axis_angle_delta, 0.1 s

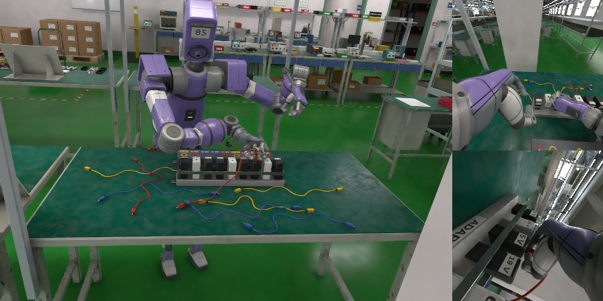R 492 117 114, 86 -38 -33, 39 92 -3, 1, tips 17 36 106, 18 58 108, 6 45 63, -10 43 55. L 407 302 265, -3 -53 -85, -100 1 3, 11, tips 18 -28 107, 18 -66 108, 6 -43 74, -10 -40 66. Base. Camera 1518 -576 692, -81 43 -40, 44 89 7

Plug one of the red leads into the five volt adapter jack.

right position: 0.0 -0.1 0.3; rotation: 0.77 -0.64 0.00 0.1; gripper: 0.0; thumb: 0.1 0.2 -0.1; index: 0.1 -0.7 -0.3; middle: 0.0 0.0 0.0; ring: 0.0 0.0 0.0
left position: 0.0 0.0 0.0; gripper: 1.1; thumb: 0.0 0.0 0.0; index: 0.0 0.0 0.0; middle: 0.0 0.0 0.0; ring: 0.0 0.0 -0.1
base: 0.0 0.0 0.0
